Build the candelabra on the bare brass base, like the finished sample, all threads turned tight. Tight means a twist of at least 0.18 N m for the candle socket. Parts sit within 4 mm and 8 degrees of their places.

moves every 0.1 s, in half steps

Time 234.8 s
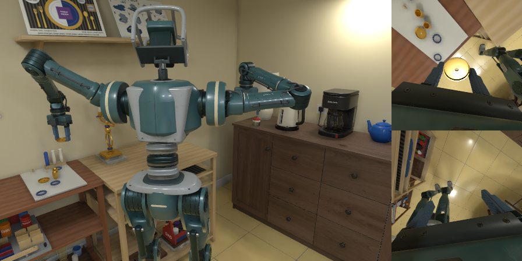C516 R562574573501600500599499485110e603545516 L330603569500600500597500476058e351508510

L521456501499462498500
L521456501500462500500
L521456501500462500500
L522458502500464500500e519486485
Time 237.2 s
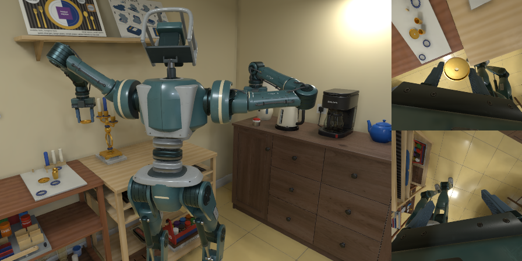C516 R576574577501600500596499473110e609545516 L353588601500600500600500510058e364501530

L503500501500498500500 B555483446
B560481441
L503498501500500500500 B564480438
B566479435
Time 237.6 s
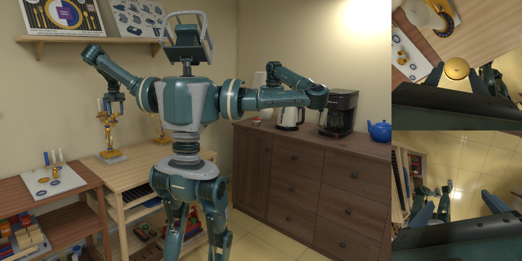C516 R599574581501600499590499457110e620545515 L384588644500600500600500493058e381501571

L500498500 B567478434
B568478433
B567478434
B564479436
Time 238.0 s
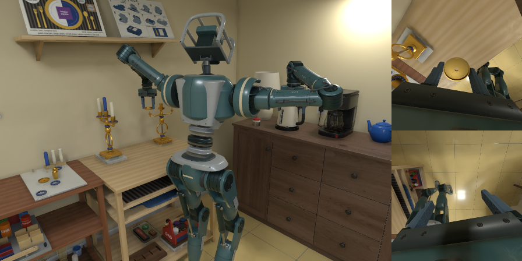C516 R622575581501600499581499442110e632545511 L420588680500600500597500475058e409501613

B561480440
B557482444
B551485450
B545487456
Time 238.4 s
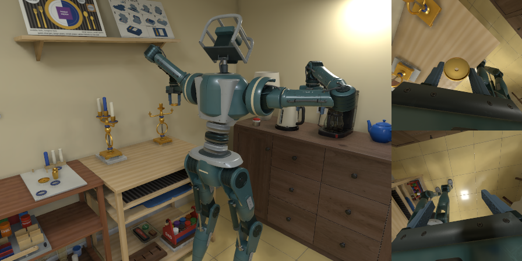C516 R645575576500600499569499428110e642545506 L466588711499600500591500458058e439501644

B538489463
B530491471
B521494479
B512497488
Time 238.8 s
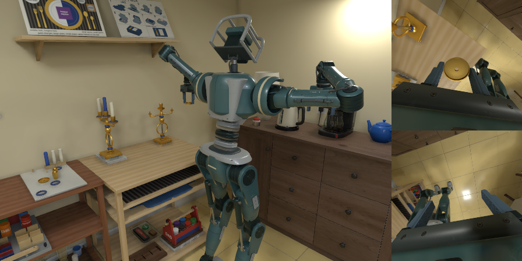C516 R655575573500600499563499422110e647545503 L487588721499600500587500451058e457501659

hold
hold
hold
hold
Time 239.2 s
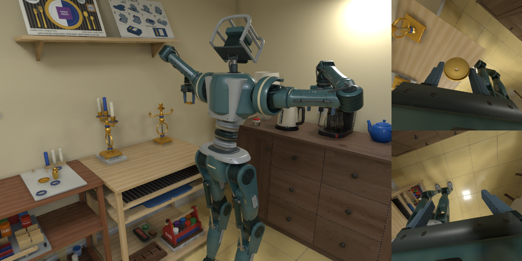C516 R655574573500600499563499422110e647545503 L487588721500600500587500451058e458501659

hold
L488500515e488518506
L473500534e479534516
L455500557e482536530
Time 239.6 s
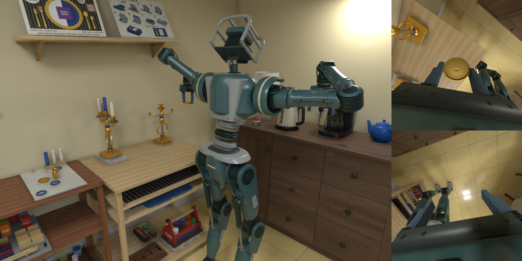C516 R655575573500600499563499422110e647545503 L483588726500600500587500451058e456505661

L444500574
L435500583
L433500587
L433500587
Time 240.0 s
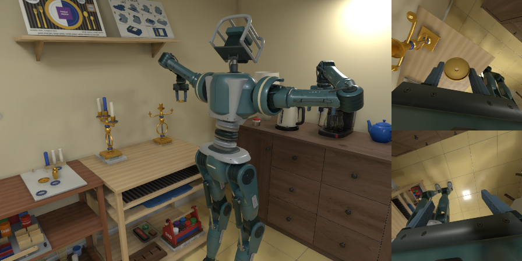C516 R655575573500600499563499422110e647545503 L471588741500600500587500451058e455512671

L433500587
L432500590
L434500589
L440502583
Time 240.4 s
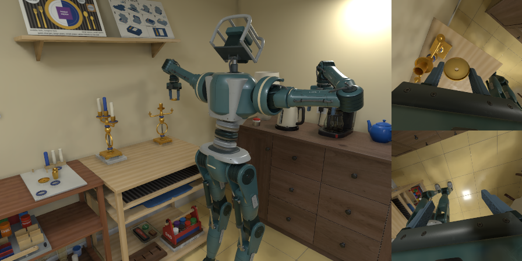C516 R655575573500600499563499422110e647545503 L455588762500600499587499451058e458522686

L446506578
L462522565
L479544551500502500500
L494560537
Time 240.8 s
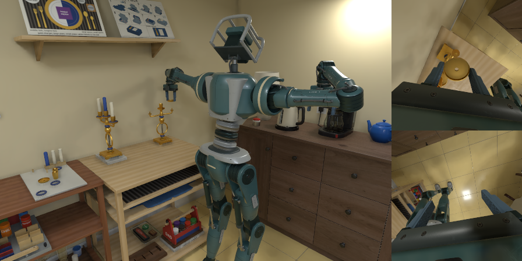C516 R655575573500600499563499422110e647545503 L449592773501600500587499450058e466537701

L504566525
L507554517
L505542509
L503524505
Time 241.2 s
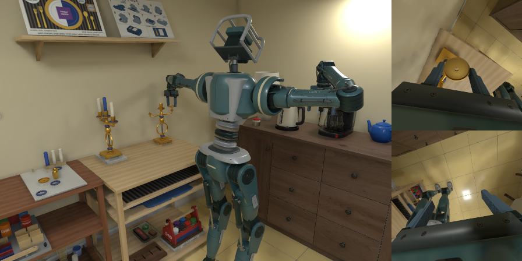C516 R655575573500600499563499422110e647545503 L449604777500600500586499450058e470547705

L501510502
hold
hold
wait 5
L497500499500498500500
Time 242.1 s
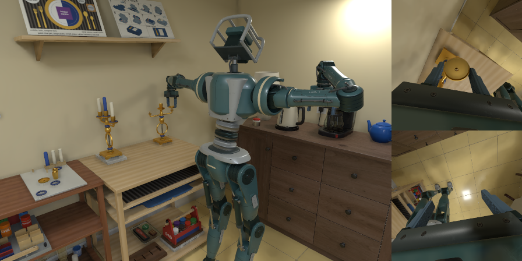C516 R655575573500600499563499422110e647545503 L450606777500600500586500450058e470548705

L496504497
L497508499
L500510500
hold
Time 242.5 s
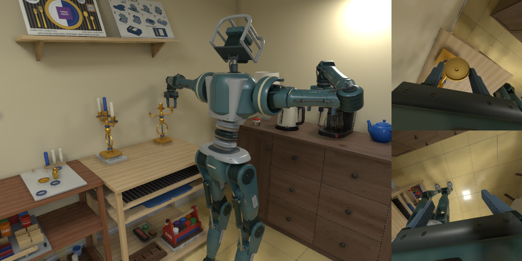C516 R655575573500600499563499422110e647545503 L449607777500600500587500451058e470548705

hold
hold
L500506500
L500512500
L500516500
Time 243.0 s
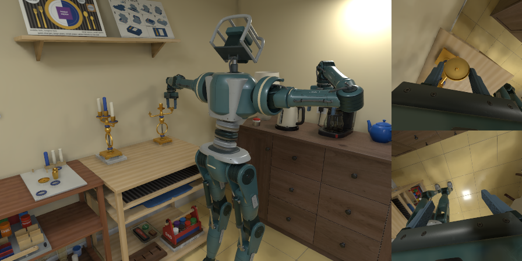C516 R655575573500600499563499422110e647545503 L449609777500600500587499451058e470549705

L500512500
L500508500
hold
hold
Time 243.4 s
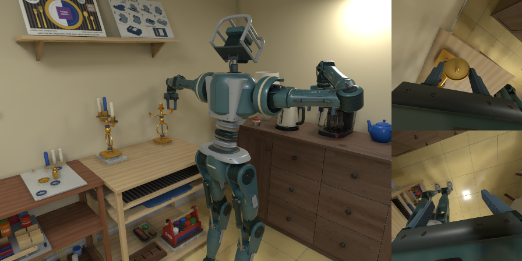C516 R655575573500600499563499422110e647545503 L449610777500600500587500451058e470550705

L500500500500500500513
hold
hold
hold
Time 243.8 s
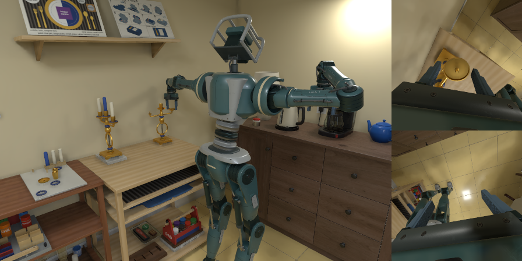C516 R655575573500600499563499422110e647545503 L449611777500600500587500450071e470550705

L500498500
L500484500
L500468500
L499448498
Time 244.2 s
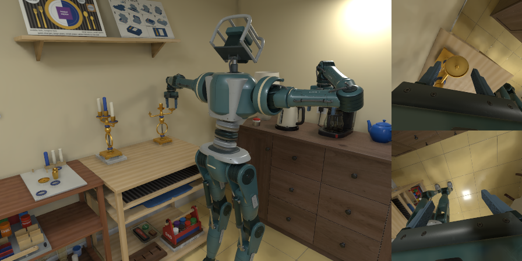C516 R655575573500600499563499422110e647545503 L449606777500600500587500451071e470548705

L499436498
L500430500
L500436500
L500448500
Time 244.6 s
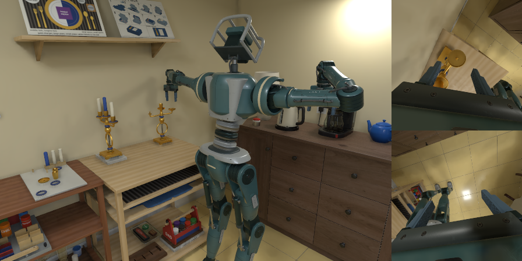C516 R655575573500600499563499422110e647545503 L449593777500600500587500450071e470543705

L500464500
L501480502
hold
hold
